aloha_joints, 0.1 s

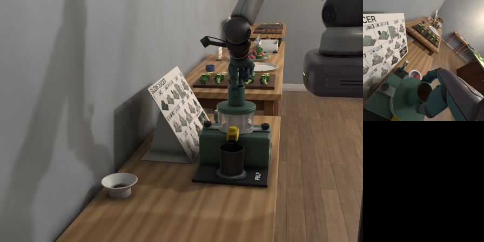R joints 51 45 43 130 86 -63 -23, 363 -173 258, 2 1 -100, -3 -100 -1, 48, tips 13 14 124, 24 76 125, 6 78 125, -10 43 56, -22 42 51. Torso joints 840. Base. Camera 198 1226 603, 23 -92 -30, -97 -24 -3
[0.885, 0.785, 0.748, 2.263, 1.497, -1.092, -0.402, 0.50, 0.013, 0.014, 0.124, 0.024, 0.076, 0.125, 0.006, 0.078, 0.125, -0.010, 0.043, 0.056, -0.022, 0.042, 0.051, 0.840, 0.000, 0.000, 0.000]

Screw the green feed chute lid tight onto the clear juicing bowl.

[0.833, 0.864, 0.752, 2.055, 1.902, -1.266, -0.214, 0.35, 0.018, 0.045, 0.117, 0.022, 0.062, 0.122, 0.005, 0.064, 0.121, -0.010, 0.043, 0.056, -0.021, 0.042, 0.051, 0.840, 0.000, 0.000, 0.000]
